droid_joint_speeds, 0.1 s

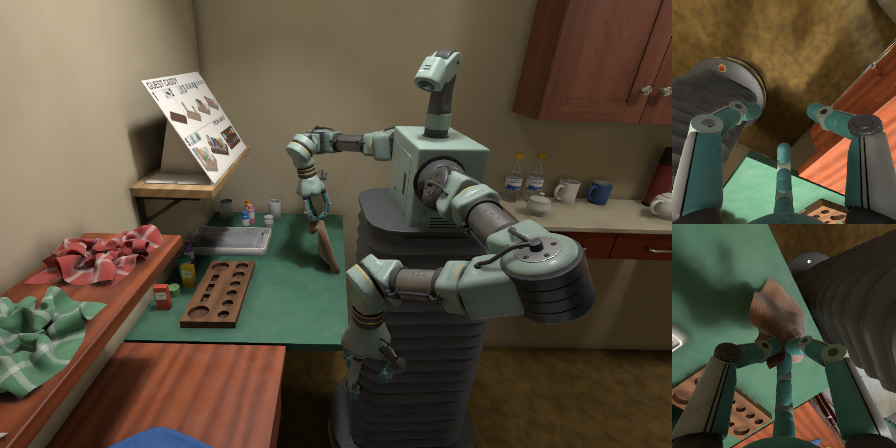R joints 80 45 -79 129 142 -121 11, 327 -177 996, -23 2 -97, -44 89 12, 5, tips 0 -12 144, 9 4 143, -9 5 143. L joints 25 96 -53 138 95 -79 -50, 245 417 904, 0 0 -100, 50 87 0, 60, tips 0 38 146, 33 -19 146, -33 -19 146. Torso joints 410. Base. Camera 357 964 1511, -7 -90 -43, -100 7 4

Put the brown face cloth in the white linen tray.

[-0.26, -0.09, 0.05, -0.25, -0.35, -0.03, -0.21, 0.96, 0.000, 0.000, 0.000, 0.000, 0.000, 0.000, 0.000, 0.000, 0.000, 0.00, 0.00, 0.00, 0.00, 0.00, 0.00, 0.00, 0.58, 0.000, 0.000, 0.000, 0.000, 0.000, 0.000, 0.000, 0.000, 0.000, -0.001, 0.000, 0.000, 0.00]
